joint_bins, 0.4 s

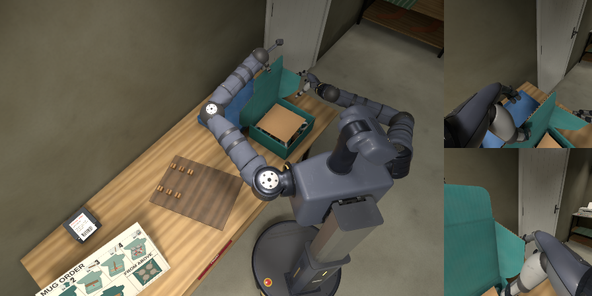R joints 59 41 -67 101 18 -46 99, 669 -95 262, 41 57 -71, 91 -28 31, 96, tips 15 -12 123, 24 104 125, 6 106 125, -10 40 66, -21 39 60. L joints 102 29 -88 80 71 -66 81, 692 76 410, 12 -40 -91, -96 -28 0, 61, tips 15 -8 124, 23 -84 126, 6 -84 126, -10 -40 66, -21 -39 60. Torso joints 761. Base. Camera -395 408 1451, 54 -5 -84, -17 -98 -6

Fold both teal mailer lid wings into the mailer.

81 113 148 158 48 106 190 255 128 128 128 127 128 128 128 128 128 128 128 128 128 128 128 128 128 128 129 128 128 129 152 127 127 128 128 128 128 128 128 128 128 128 128 128 128 128 129 128 128 128
